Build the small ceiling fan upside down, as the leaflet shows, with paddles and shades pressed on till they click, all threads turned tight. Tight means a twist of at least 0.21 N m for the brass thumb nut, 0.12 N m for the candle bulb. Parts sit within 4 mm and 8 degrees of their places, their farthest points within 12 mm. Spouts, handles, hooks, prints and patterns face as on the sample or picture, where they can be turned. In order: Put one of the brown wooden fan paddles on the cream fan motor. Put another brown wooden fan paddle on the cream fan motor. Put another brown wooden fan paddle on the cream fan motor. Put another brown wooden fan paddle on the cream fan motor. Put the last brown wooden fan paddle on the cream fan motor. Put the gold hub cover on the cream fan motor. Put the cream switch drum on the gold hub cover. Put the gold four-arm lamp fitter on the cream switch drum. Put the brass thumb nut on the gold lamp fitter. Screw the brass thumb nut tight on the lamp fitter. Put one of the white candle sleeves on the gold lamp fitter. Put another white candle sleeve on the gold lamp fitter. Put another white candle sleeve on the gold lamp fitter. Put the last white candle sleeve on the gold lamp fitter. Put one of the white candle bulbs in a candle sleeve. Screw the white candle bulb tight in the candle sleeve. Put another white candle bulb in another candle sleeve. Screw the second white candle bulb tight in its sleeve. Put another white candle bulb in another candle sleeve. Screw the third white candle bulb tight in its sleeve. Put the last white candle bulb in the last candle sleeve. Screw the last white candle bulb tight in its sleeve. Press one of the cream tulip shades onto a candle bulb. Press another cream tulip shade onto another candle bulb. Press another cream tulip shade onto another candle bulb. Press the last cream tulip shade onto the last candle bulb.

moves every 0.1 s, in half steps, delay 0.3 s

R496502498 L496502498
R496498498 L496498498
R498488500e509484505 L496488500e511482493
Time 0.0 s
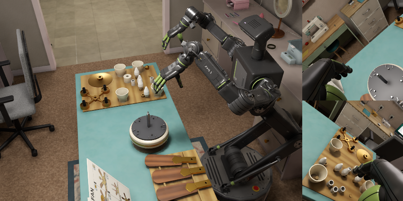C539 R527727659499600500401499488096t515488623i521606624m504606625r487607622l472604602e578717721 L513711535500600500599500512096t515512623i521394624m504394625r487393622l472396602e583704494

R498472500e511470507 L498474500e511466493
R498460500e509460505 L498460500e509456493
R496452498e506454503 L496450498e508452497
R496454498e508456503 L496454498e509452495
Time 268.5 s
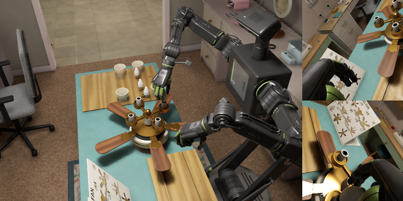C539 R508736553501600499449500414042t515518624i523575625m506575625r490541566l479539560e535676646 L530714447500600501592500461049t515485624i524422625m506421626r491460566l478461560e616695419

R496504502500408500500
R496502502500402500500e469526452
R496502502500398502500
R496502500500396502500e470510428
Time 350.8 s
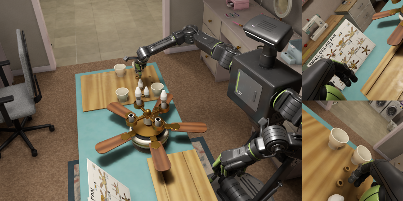C539 R472770652499600499478501597048t515515624i523578625m506579625r490540566l479539559e547704650 L560714414500600501598500482049t515485624i524422625m506421626r491460566l478461560e649695406

hold
hold
hold
hold
hold
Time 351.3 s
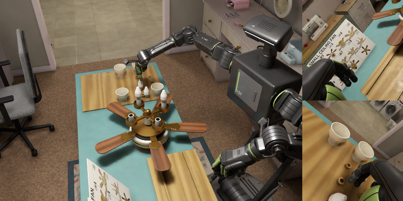C539 R472774653499600499478501598048t515515624i523578625m506579625r490540566l479539559e546705649 L560714414500600501598500482049t515485624i524422625m506421626r491460566l478461560e649695406

R494506501
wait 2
R498504502
hold
R498516502
R498536502502500498500
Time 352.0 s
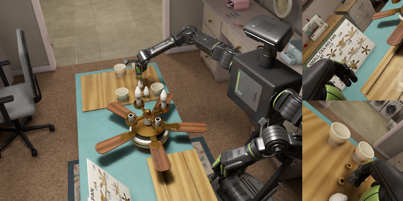C539 R472774653499600499478501598048t515515624i523578625m506579625r490540566l479539559e546705649 L559714414500600501598500482049t515485624i524422625m506421626r491460566l478461560e649695406

R498554502
R498562500
R498558500
R496544502
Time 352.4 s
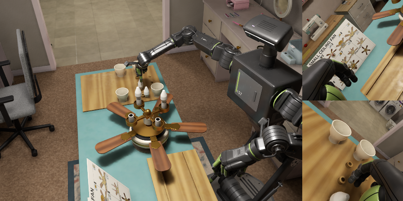C539 R472779653499600500479500598048t515515624i523578625m506579625r490540566l479539559e545705648 L560714414500600501598500482049t515485624i524422625m506421626r491460566l478461560e649695406

R496528502
hold
R498506502
hold
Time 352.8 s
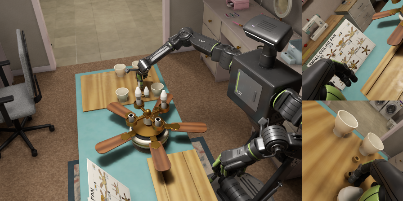C539 R472789653500600500478500598048t515515624i523578625m506579625r490540566l479539559e541706646 L559714414500600501598500482049t515485624i524422625m506421626r491460566l478461560e649695406

hold
Rt500505500i500495500m500495500
hold
Rt500505500i500495500m500495500
Rt500504500i500495500m500495500
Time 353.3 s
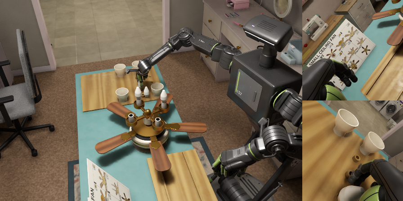C539 R472789653499600500479500598048t515516624i523578625m506578625r490540566l479539559e541706646 L560714414500600501598500482049t515485624i524422625m506421626r491460566l478461560e649695406

Rt500504500i500495500m500495500
Rt500504500i500495500m500495500
Rt500504500i500495500m500495500
Rt500499500i500499500m500495500
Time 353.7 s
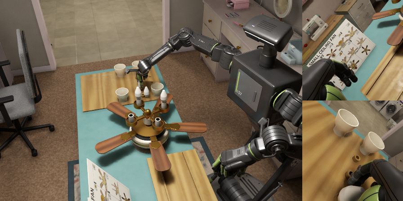C539 R472789653499600500479500598033t515522624i523570625m506570625r490540566l479539559e541706646 L560714414500600501598500482049t515485624i524422625m506421626r491460566l478461560e649695406

Rt500499500m500494500
Rt501509499i500496499m500497499r500500499
Rt501518496i499492498m500495497r500500497l500500498
Rt501515497i499494499m500497498
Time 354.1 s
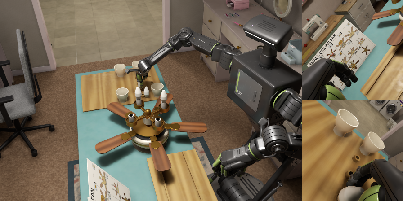C539 R472789653499600500479500598030t515522625i524568626m506565626r490540566l479539559e541706646 L560714414500600501598500482049t515485624i524422625m506421626r491460566l478461560e649695406

R496492502t501515496i499493498m500494497r500500497l501500497
R496466502i499492498r500500497
R495440491500496502500m500493497r500500497l501501498
R495420475499488506500t501515496r500500497l500500498
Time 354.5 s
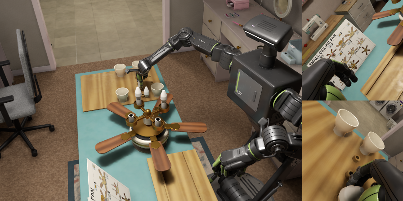C539 R472789653500600500478500598027t515525624i524567626m506566625r490540563l479540557e541706646 L559714414500600501598500482049t515485624i524422625m506421626r491460566l478461560e649695406

R495414457499480510500t501516496i499491498r500500497l500500498
R496420443498474514500t501519495i499490497m500492497l500500498
R496426431498468516500t502521494i498488497m499491497r500501498l500501498
R494434427498466516500r500501498l500501498
